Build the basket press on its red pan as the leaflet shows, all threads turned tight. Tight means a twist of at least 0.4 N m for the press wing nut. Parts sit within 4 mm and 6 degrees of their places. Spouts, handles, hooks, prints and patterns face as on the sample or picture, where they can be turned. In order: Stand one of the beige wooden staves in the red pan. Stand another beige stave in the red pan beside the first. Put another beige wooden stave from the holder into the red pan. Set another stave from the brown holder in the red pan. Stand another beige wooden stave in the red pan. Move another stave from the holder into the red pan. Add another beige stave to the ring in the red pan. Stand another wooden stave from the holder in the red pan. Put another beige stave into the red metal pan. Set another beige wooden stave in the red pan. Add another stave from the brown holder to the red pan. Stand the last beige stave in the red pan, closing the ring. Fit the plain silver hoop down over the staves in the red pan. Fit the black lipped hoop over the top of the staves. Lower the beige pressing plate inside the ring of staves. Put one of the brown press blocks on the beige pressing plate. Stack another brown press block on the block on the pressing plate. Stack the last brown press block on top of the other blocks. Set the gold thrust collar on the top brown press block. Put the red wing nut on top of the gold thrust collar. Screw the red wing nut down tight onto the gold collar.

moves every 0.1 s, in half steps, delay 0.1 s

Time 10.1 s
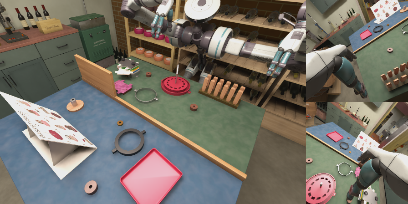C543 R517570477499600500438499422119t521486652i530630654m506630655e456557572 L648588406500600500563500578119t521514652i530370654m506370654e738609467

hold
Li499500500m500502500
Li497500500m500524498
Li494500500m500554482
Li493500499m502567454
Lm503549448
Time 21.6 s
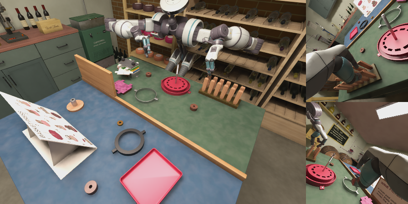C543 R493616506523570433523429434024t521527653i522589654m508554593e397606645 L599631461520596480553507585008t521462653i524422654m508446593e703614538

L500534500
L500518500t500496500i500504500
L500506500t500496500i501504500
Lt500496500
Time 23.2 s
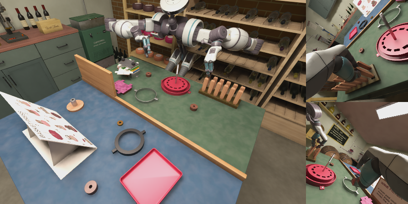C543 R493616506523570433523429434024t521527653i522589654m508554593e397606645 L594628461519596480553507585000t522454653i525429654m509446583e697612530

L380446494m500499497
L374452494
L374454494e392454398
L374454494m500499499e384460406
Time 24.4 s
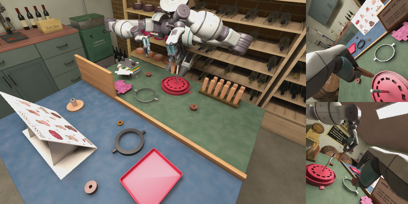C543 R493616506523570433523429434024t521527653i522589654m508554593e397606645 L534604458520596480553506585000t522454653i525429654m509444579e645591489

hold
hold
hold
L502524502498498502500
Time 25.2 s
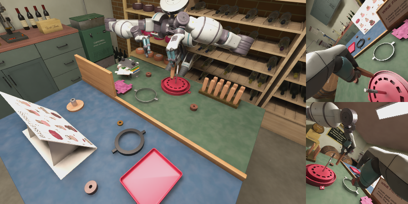C543 R493616506523570433523429434024t521527653i522589654m508554593e397606645 L535617458518596479551509586000t522454653i525429654m509444579e650597491

L498582500e514528502
L500558500e510520504
L500534500
L502524500
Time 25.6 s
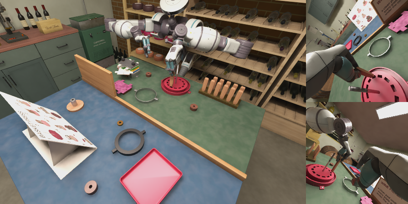C543 R493616506523570433523429434024t521527653i522589654m508554593e397606645 L535630458518596479551509586000t522454653i525429654m509444579e652601491

L500520500
L500510500
hold
hold
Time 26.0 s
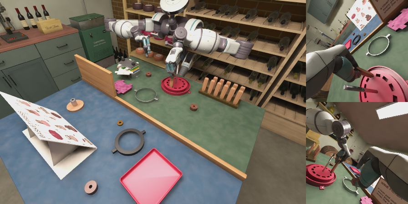C543 R493616506523570433523429434024t521527653i522589654m508554593e397606645 L535633458518596479551509586000t522454653i525429654m509444579e653602492

hold
L500502500t504474490i504525490
L500508500t505468486i506531485
L500512500t505467485i506532485
L500514500t505467485
L500514500
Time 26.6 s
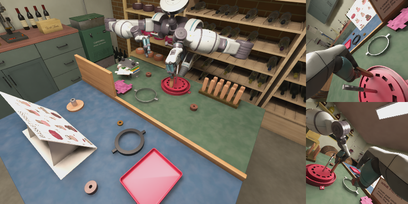C543 R493616506523570433523429434024t521527653i522589654m508554593e397606645 L535634458518596479551509586000t522454652i525429654m509444579e653602492

L500514500i506532484
L500514500
L500512500
L500510500
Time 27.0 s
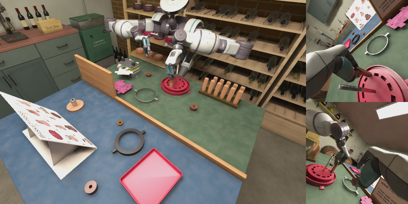C543 R493616506523570433523429434024t521527653i522589654m508554593e397606645 L535637458518596479551509586000t522453652i524429654m509444579e654603492

L500510500
L500512498
L500514498
L500502498
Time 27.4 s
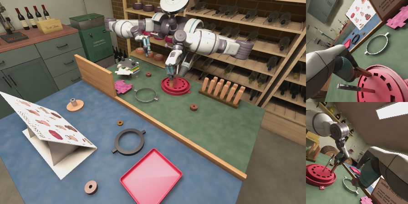C543 R493616506523570433523429434024t521527653i522589654m508554593e397606645 L535637459518596478551510586000t521453652i524429654m509444579e654603492

hold
hold
L500502500
hold
hold
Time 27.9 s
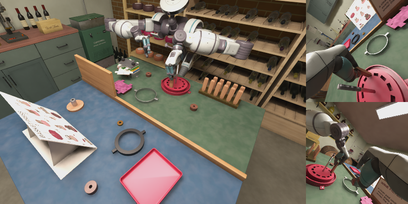C543 R493616506523570433523429434024t521527653i522589654m508554593e397606645 L535637459518596479551509586000t521453652i524429654m509444579e654603492

Lt504477491i504524490
L500500500t501493498i501507498
Lt500501500i500499500
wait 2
L500496500t501500500i500500499
L500480500t501503500i500497500
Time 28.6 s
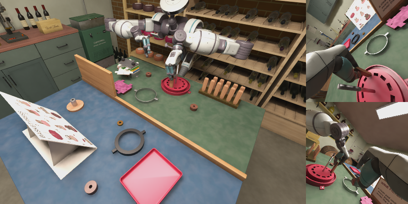C543 R493616506523570433523429434024t521527653i522589654m508554593e397606645 L535637459518596479551509586000t521456653i524427655m509444579e654602492

L500458500t500506500i499495500m500500502
L500426500t500507500i499494500m500502508
L504402502t500504500i500497500m500501505e490470498
L526394500m500501508e508476506
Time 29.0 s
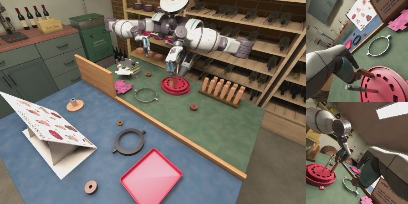C543 R493616506523570433523429434024t521527653i522589654m508554593e397606645 L535626458518596479551510586008t521462653i523421654m509446584e652598491

L556410498m500500506e532482520
L592452494m500500506e566504538
L614496492502500498500
L624524490502502498500t500500501m500500502
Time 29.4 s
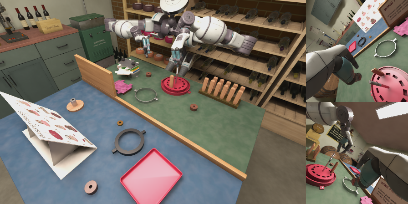C543 R493616506524570433523429434024t521527653i522589654m508554593e397606645 L548612458518596479551510586009t522462653i524421654m509446591e665598499

L624532492m500500502
L622536494502502498500
L622534494
L622532492
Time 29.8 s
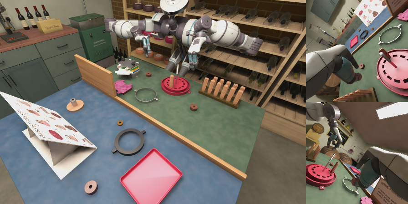C543 R493616506524570433523429434024t521527653i522589654m508554593e397606645 L571617456519596479552508585009t521462654i524421654m509446593e681605511

L622534492502500498500e578536596
Re500500500 L612532494e570528594
L600528496502502500500
L576522496
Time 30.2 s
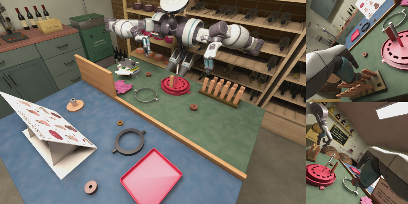C543 R493616506524570433523429434024t521527653i522589654m508554593e397606645 L598625455519596480553507585009t521462654i524421654m509446593e701614535

L550512496502500500500
L524508496
L508504498
hold
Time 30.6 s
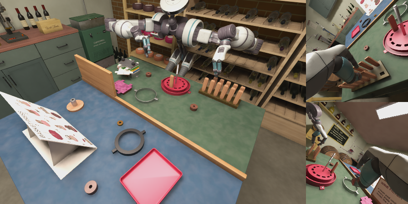C543 R493616506523570433523429434024t521527653i522589654m508554593e397606645 L607627454519596481553507584009t521462654i524421654m509446593e704616541

hold
L498512500
L496524502498500498500
L496534502
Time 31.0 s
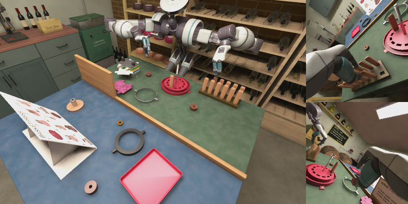C543 R493616506523570433523429434024t521527653i522589654m508554593e397606645 L607629454519596481553506584009t521462654i524421654m509446593e704616541

L498534502t500497500
L500532500t500494500i500503501
L500526500
L500516500t500494499i500504500
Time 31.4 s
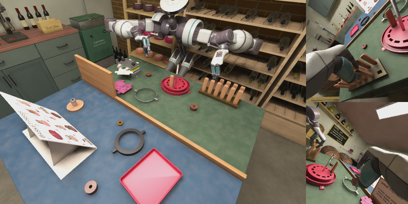C543 R493616506523570433523429434024t521527653i522589654m508554593e397606645 L607635455520596480553507584004t522459654i524422655m509446593e705617543

L500506500t500494500i501506500
Li501506500
Lt500501500i500502500
Lt501494497i501507497m500500498
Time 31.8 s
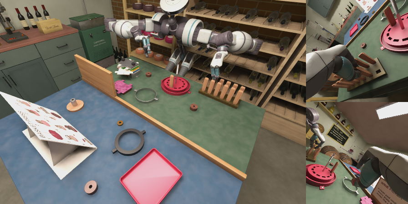C543 R493616506523570433523429434024t521527653i522589654m508554593e397606645 L607636455520596480553507584000t521454654i524426656m509446593e705617544

Lt502486494i502514494m500501496
Lt502481493i503518493
Lm500500496
L496488502500498500500m500500496
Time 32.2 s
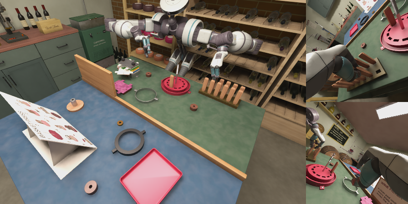C543 R493616506523570433523429434024t521527653i522589654m508554593e397606645 L607637455520596480553507584000t522453653i524428654m509447589e705617544

L492470506m500500496
L472458518500494500500m500500496
L444456538500486500500
L418458554500482500500m500500496
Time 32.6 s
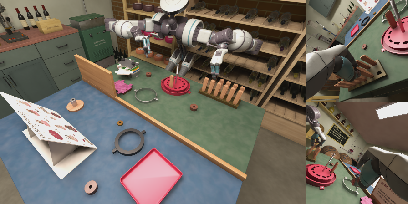C543 R493616506523570433523429434024t521527653i522589654m508554593e397606645 L603631457520596480550507586000t522453653i525428655m509446584e702615537

L404456562500478500500
L396456558500476500500m500500497
L390454546500476498500m500499498
L386454524502474498500e374438374
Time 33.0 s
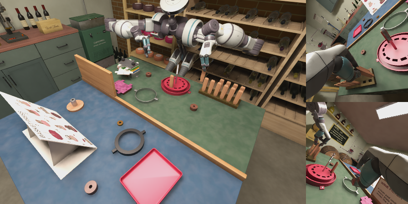C543 R493616506523570433523429434024t521527653i522589654m508554593e397606645 L584622469522596483536508593000t522453653i525428655m509446581e686606516

L382452498502474498500m500498498e360442380
L384454474502474500500e358438400
L390456454500476500500e372420428
L400456444498478500500e390406454
